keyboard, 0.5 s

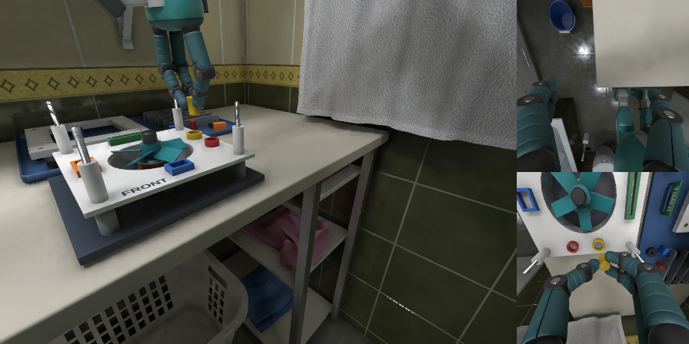R -97 51 362, 6 99 15, -70 -7 71, 5, tips 0 -12 145, 12 11 147, -12 10 147. L -394 -5 -41, 0 100 0, 76 0 65, 126, tips 0 75 145, 12 -74 147, -12 -74 147. Base. Head -40 26. Camera 898, 0 44 90, 100 0 0

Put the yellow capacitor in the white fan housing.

R> a1 f8 s4 k1 j1 x5
